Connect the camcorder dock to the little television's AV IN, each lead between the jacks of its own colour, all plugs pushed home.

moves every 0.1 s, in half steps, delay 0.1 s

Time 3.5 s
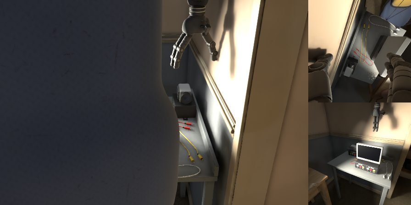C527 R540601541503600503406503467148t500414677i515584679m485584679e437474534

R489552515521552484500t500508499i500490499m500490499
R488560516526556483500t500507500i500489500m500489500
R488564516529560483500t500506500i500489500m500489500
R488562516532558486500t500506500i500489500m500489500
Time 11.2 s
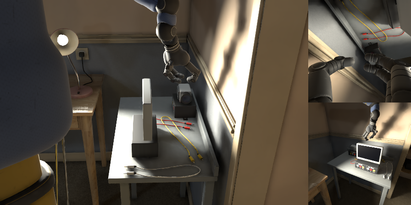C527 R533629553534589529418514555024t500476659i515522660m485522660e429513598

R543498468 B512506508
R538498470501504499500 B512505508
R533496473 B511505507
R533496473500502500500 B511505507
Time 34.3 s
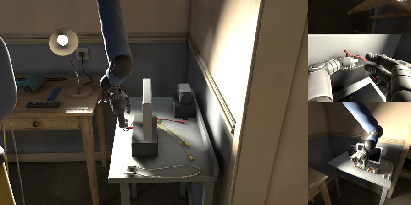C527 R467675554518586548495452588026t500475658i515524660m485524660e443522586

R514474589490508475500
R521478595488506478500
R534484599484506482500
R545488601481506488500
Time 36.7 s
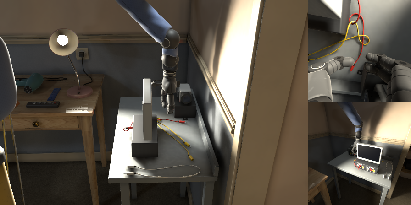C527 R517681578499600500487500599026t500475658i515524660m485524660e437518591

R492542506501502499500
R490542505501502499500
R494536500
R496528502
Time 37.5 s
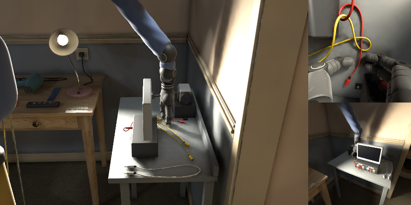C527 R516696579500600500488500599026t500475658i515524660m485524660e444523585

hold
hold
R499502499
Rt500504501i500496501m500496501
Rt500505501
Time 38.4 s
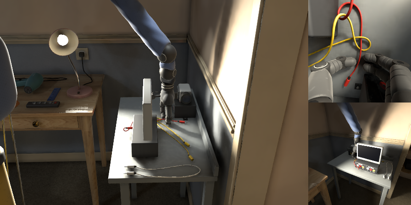C527 R516696579500600500488500599016t500480658i515518660m485518660e444524585

Rt500503500i500496500m500496500
R497502497t500503501i500496501m500496501
Rt500503501i500496501m500496501
Rt500503501i500496501m500496501
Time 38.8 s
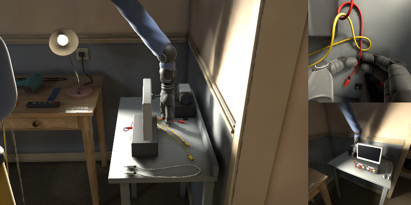C527 R516696579500600500488500599007t500484658i515513660m485513660e444524585

Rt500504500i500495500m500495500
Rt500504500i500495500m500495500
Rt500504500i500495500m500495500
Rt500504500i500496500m500496500
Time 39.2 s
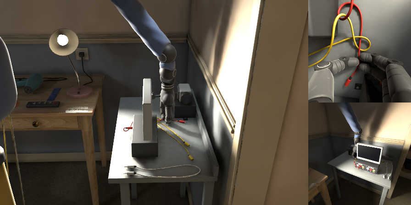C527 R516696579500600500488500599000t500487658i515509660m485508660e444524585

Rt500504500i500495500m500495500
Rt500504500
Rt500501499i500499499m500499499
Rt500506496i500495497m500496497
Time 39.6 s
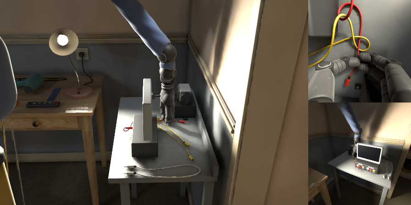C527 R516696579500600500488500599000t500489659i515507660m485505660e444523585

Rt500509494i500492495m500493495
Rt500511494i500491496m500492496
R497500497
R497494497t500510495
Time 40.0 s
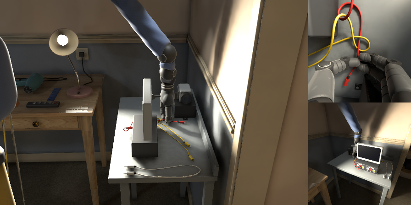C527 R516696579500600500488500599000t500489658i515506659m485505659e444524585

R497484497
R497474497
R499466499
R499464499
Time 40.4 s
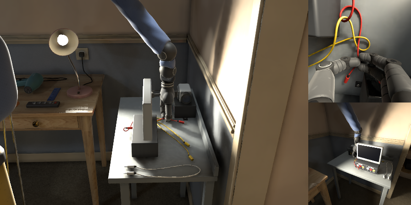C527 R516693579500600500488500599000t500490659i515506660m485505660e443522586

R498466496
R499478499
hold
R499498499
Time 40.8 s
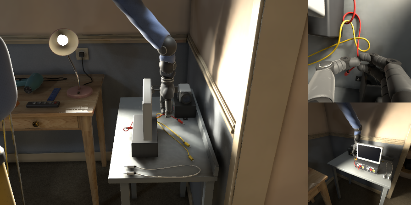C527 R516687579500600500488500599000t500490659i515506660m485505660e440520589

hold
hold
hold
R482484508500486500500
R465474517500472500500
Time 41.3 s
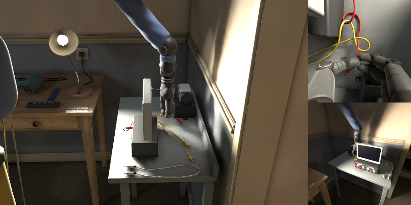C527 R516688579500600500488500599000t500490659i515506660m485505660e440520589

R450476533500462500500
R444486546500458500500
R443504553500456500500m500492495
R447520546500460500500
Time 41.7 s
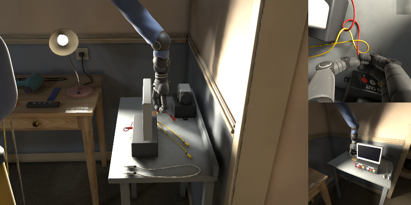C527 R507684586500600500464500593000t500490659i515506660m485505660e432515594

R449528532500470500500e497508503
R455530516500478500500e501514499
R465526503500488500500
R469520498500494500500
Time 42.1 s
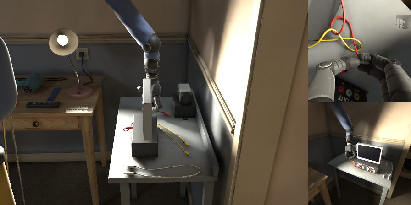C527 R496690593500600500443500582000t500490659i515506660m485505660e429515596

R480508498t500504496i500498497m500498497
Rt500494498i500508499m500509499
Rt500487500i500515500m500516500
R499498499t500486501i500516501m500517501
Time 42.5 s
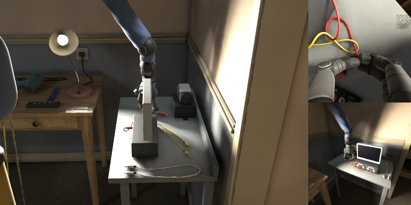C527 R492693594500600500441500581000t500489657i515507659m485506659e428515597

Ri500514501m500515501
Rt500497501i500505501m500506501
Ri500501500m500501500
R500494497i500498500m500498500
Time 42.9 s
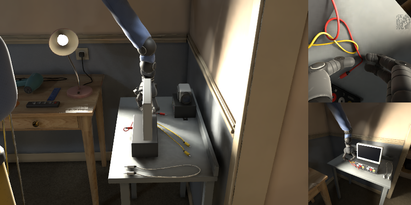C527 R492693594500600500441500581025t500476658i515524660m485524660e428515597

R500480497
R503464497500502500500
R518454498500512500500
R538456500501524501500
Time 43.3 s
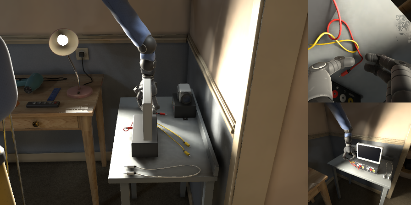C527 R493689594500600500442500581023t500476659i515522660m485522660e426513598

R561472499501538501500
R573490497503546500500
R573498497503544500500
R561496499504536501500
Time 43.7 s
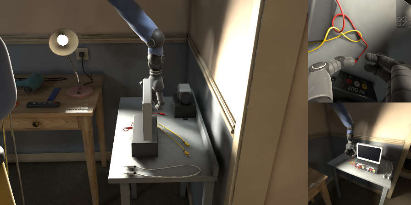C527 R504683594500600501464499593023t500476659i515522660m485522660e429514596

R547494499504530501500
R532494497501522501500
R517494499500512500500
hold
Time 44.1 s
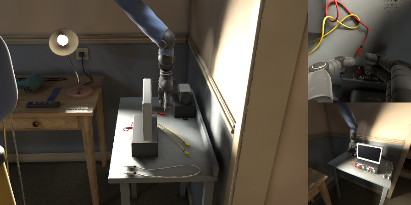C527 R514683594499600502485498599023t500476659i515522660m485522660e436518591

hold
R499498499
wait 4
R500496497
hold
hold
R499498499
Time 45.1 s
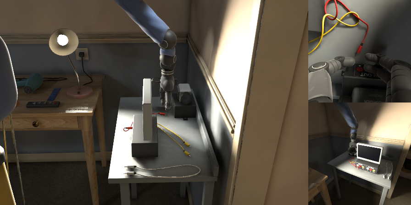C527 R516683594500600502487498599023t500476659i515522660m485522660e437518591

R489506498501508499500
R472518498501522499500
R459528497500532500500
R455530499500536500500
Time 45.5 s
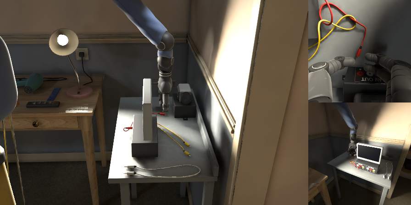C527 R513685594500600503494497600023t500476659i515522660m485522660e436518591

R463532499500530500500
R482530499
R497526497
R501518499
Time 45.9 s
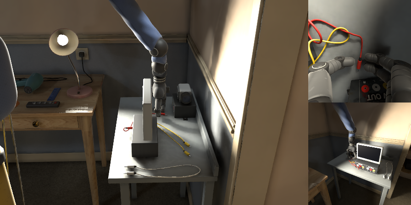C527 R507693594501600503514497599023t500476659i515522660m485522660e437518591

R499512499
R499506499
hold
hold
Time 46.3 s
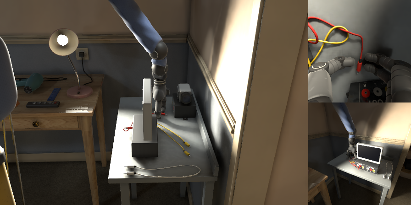C527 R507696594501600502514498599022t500477658i515522660m485522660e439520589

R497502500
Rt500502501i500496500m500496500
Rt500503501i500495500m500495500
hold
Rt500503501i500495500m500495500
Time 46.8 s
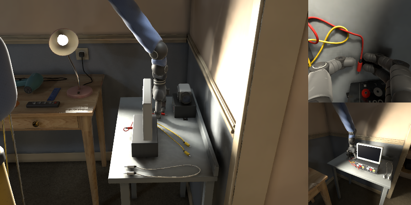C527 R507696593501600502514498599017t500479658i515519660m485519660e439520589

Ri500495500m500495500
Rt500503501
Rt500503501i500496500m500495500
Rt500503501i500496500m500496500
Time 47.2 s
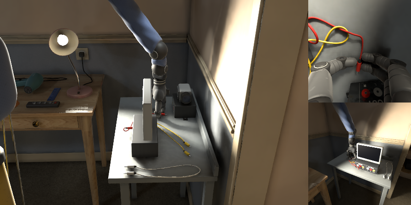C527 R507696594501600502514498599010t500482658i515514660m485514660e439520589

Rt500503501i500496501m500496501
Rt500499501i500495500m500501500
Ri500495500
R499504499i500495500
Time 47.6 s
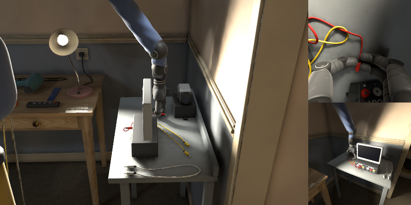C527 R507696594501600502514498599006t500483658i515510660m485512660e439520589

Ri500495500
Rt500499501i500495500
Rt500501501i500499500
Rt500505499i500498499m500497499
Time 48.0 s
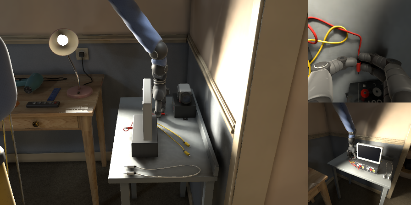C527 R507696594501600503514497599005t500482658i515506660m485513660e439520589

Rt500508497i500495497m500494497
Rt500510495i500493496m500491496
R498500496t500509496i500492496
R498494496
